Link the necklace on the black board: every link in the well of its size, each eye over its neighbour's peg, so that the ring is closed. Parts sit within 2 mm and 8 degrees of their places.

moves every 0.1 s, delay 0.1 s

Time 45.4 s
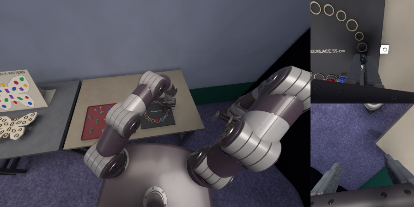C557 R602669323500600500412500548094e577553294 L521692362500600500600500497013e495582324

L499506498500499499500
L499505499
L499503499
hold
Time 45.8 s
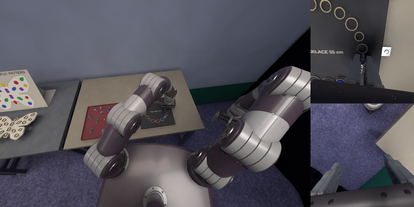C557 R602669323500600500412500548094e577553294 L521695362500600500600500499013e495585325

L499500500500500500514
L499499500500500500507
L499499499501500500496
hold
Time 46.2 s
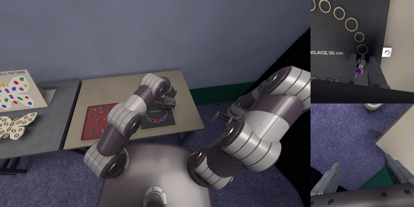C557 R602669323500600500412500548094e577553294 L521695362500600500600500499022e495585325

L499499499500500500500
hold
hold
L499491499500500500503
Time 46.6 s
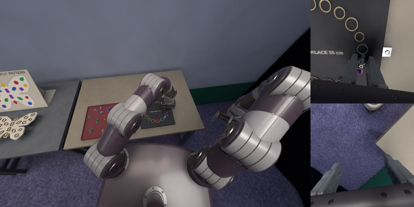C557 R602669323500600500412500548094e577553294 L521695362500600500600500499022e495585325

L498483499500499500500
L491484500500496500500
L482488501500491500500
L468492502500483500500
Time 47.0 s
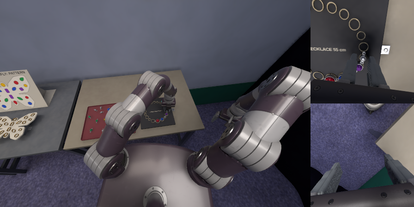C557 R602669323500600500412500548094e577553294 L519690362500600500600500502025e493581324

L456494503500476500500
L445496504500470500500
L438497505500467500500
L435498505500465501500
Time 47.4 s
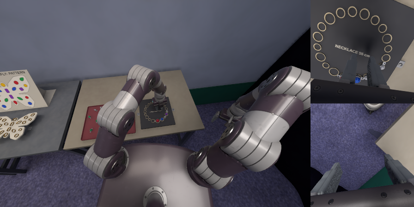C557 R602669323500600500412500548094e577553294 L501688364501600500594499535025e483575326

L435499505500465501500
L435500504500465501500
L435499505500465501500
L435499505500465501500
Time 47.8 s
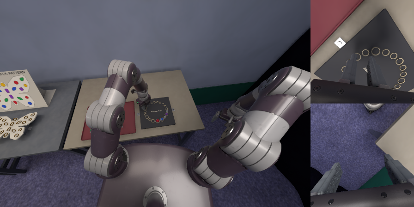C557 R602669323500600500412500548094e577553294 L473688366501600500563499578025e466572329

L435500505499465501500
L435501505499465501500
L436502505500465502500
L442503505500468502500
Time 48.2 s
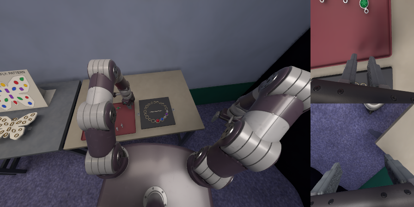C557 R602669323500600500412500548094e578553294 L445688368501600500515500599025e448572331

L450506504500473501500
L462509503500480501500
L475511502500487501500
L488507501501494501500
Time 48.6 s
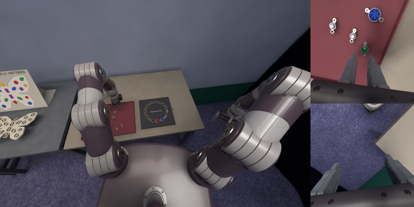C557 R602669323500600500412500548094e578553294 L424691370501600500475501597025e435577332

L496502500501498501500
hold
hold
L501504498500499500500
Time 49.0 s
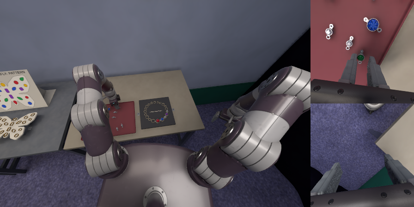C557 R602669323500600500412500548094e578553294 L421693370500600500469500595025e433579332

L502509497500498500500
L502510497500498500500
L501508498
L500505499
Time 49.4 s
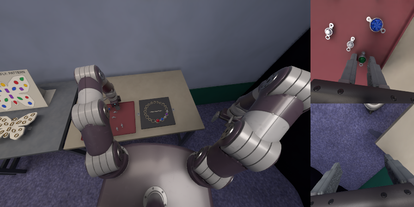C557 R602669323500600500412500548094e578553294 L421696370500600500467500594025e433581333

hold
hold
L500500499500500500490
L500500499
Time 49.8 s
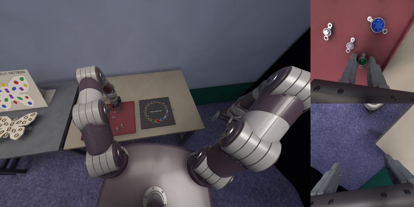C557 R602669323500600500412500548094e578553294 L421697370500600500467500594025e433582333

L500499500500500500497
hold
hold
hold
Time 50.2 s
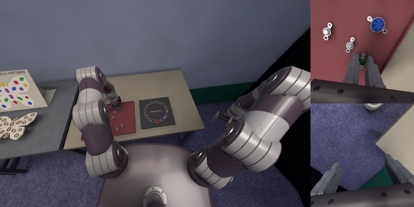C557 R602669323500600500412500548094e578553294 L421698370500600500467500594017e433582333

L500491499
L501483499501501500500
L508481498500504500500
L517483498500508500505
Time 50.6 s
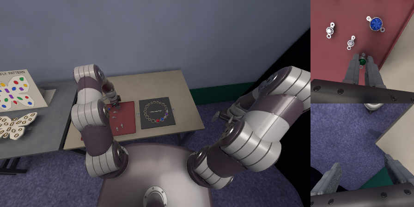C557 R602669323500600500412500548094e578553294 L422693370500600501468499595017e433579332

L530487499500514500500
L543491499500521500500
L554494498499526500500
L560496497499529499500
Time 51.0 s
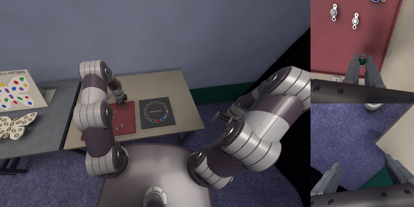C557 R602669323500600500412500548094e578553294 L437688370499600501493499600017e442574331

L562499497500530499500
L562499498500530499500
L563499498500530499500
L564500498500531498500
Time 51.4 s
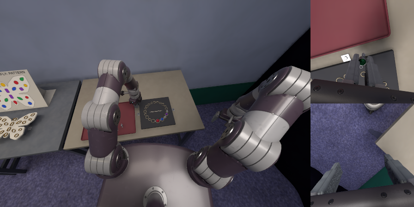C557 R602669323500600500412500548094e577553294 L464688369499600500537500593017e459572331

L563500498500531498500
L562500498500530499500
L563500498500530499500
L561501498500530499500
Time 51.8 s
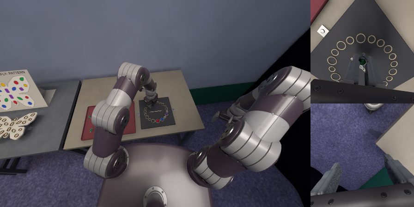C557 R602669323500600500412500548094e577553294 L492688369499600500575501566017e476575329

L556502498500527499500
L549504498500523498500
L536506499500517498500
L523507499500512499500
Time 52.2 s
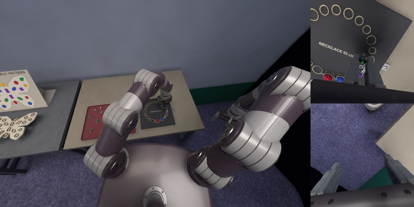C557 R602669323500600500412500548094e577553294 L515689368499600500594501534017e489581327

L510504499500506499500
L502501500
hold
hold
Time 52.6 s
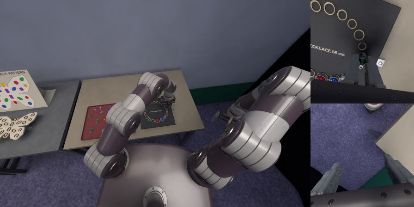C557 R602669323500600500412500548094e577553294 L520691369500600500596500526017e493585326

L499504499
L498508498
L498508499
L499506499
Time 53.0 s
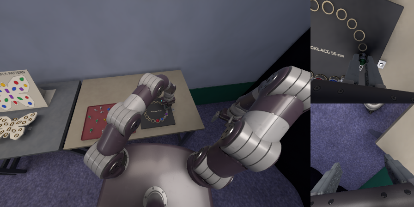C557 R602669323500600500412500548094e577553294 L520693368500600500596500527017e493586327

L499504499
L499503499
hold
L499500499500500500515
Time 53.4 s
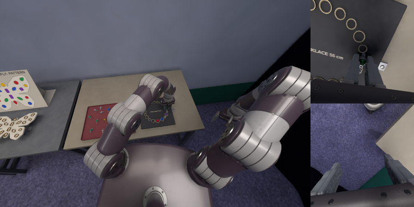C557 R602669323500600500412500548094e577553294 L520695368500600500596500527017e493588328

L499500499500500500507
hold
L499499499
hold
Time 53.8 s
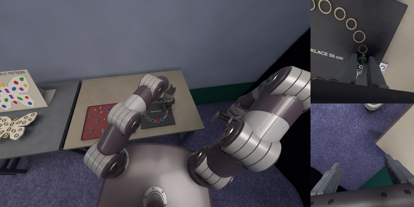C557 R602669323500600500412500548094e577553294 L520695368500600500596500527024e493588327

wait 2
L499491499
L498483499
L492483499500498500500
L483488498500494500500
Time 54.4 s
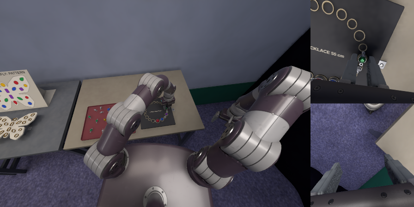C557 R602669323500600500412500548094e577553294 L519692368500600500596500527024e493586327

L471492497500489500500
L460494496500484500500
L449496496500481500500
L443497495500479501500
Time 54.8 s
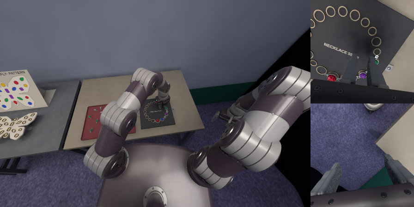C557 R602669323500600500412500548094e577553294 L508688368500600500591499541024e486579327

L441498495500478501500
L442499495500477500500
L441499495499477500500
L441499495499478501500
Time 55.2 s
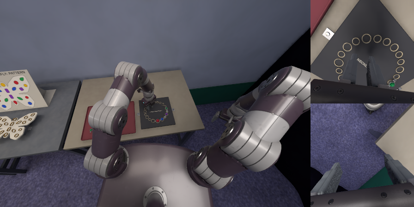C557 R602669323500600500412500548094e577553294 L483688366501600501572499569024e472573328

L440499495500477501500
L441500495500477501500
L442500495500478501500
L441500495500477501500
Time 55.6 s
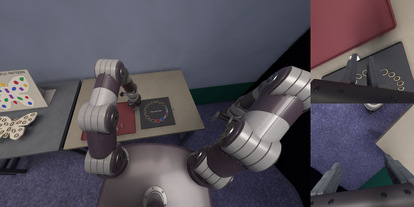C557 R602669323500600500412500548094e578553294 L458688364501600500545499589024e456570329

L441500495500477501500
L442501496500478501500
L447504496499480501500
L454506496499482501500
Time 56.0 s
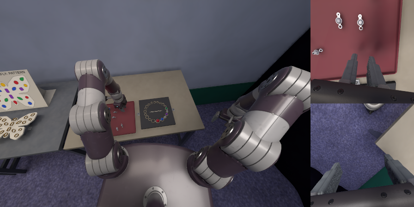C557 R602669323500600500412500548094e578553294 L432688361501600501513499599024e440570327

L467509497500487502500
L479510499500492502500
L489507499500496501500
hold
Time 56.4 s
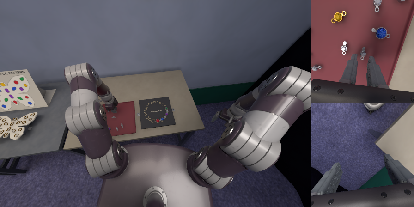C557 R602669323500600500412500548094e578553294 L418692360501600500492500600024e430575328

hold
hold
L500504499
L500509499500499500500
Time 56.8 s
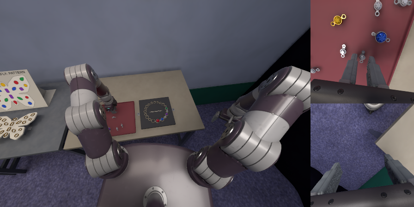C557 R602669323500600500412500548094e578553294 L416693360500600500491500600024e429575328

L500510499
L500509500
L499505500
L500502499
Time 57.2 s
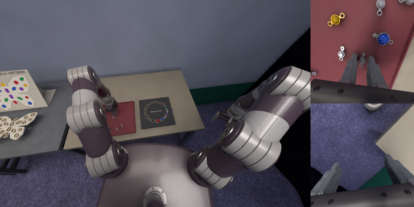C557 R602669323500600500412500548094e578553294 L417697360500600500490500600024e429579329

hold
L500500499
L500500499501500500487
hold
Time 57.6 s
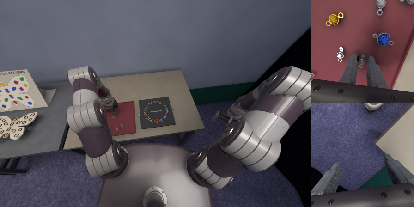C557 R602669323500600500412500548094e578553294 L416698360500600500490500600024e429580329

L500499499500500500500
hold
hold
L500499499500500500497
L500499499500500500497
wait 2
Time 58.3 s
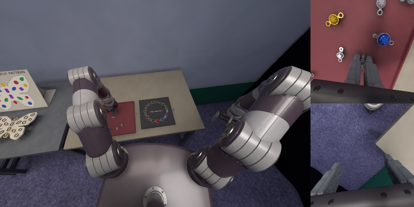C557 R602669323500600500412500548094e578553294 L417698360500600500490500600013e429579329

L499491499
L501483499
L507481500500503500500
L515482502500505500496
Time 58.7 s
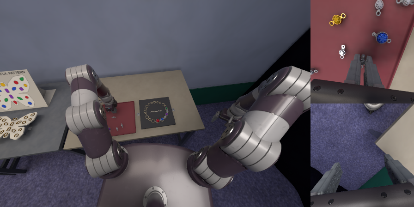C557 R602669323500600500412500548094e578553294 L417693360500600500491500600013e429577328

L527486504500509500500
L539491504500512500500
L548495505500515500500
L554496507500517499500
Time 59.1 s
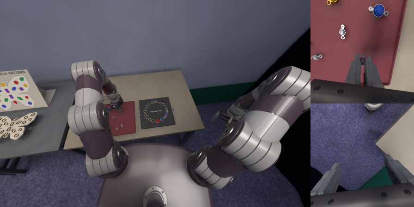C557 R602669323500600500412500548094e578553294 L431688362499600500506500600013e438571328

L556498506500518499500
L556499506500518499500
L557500507500518499500
L557500507500518499500
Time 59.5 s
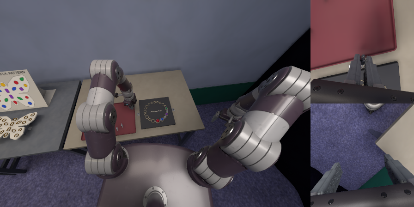C557 R602669323500600500412500548094e578553294 L455688366499600500532500595013e453571329

L557500507500518498500
L556500507500518498500
L556500507500517499500
L557500507500517499500
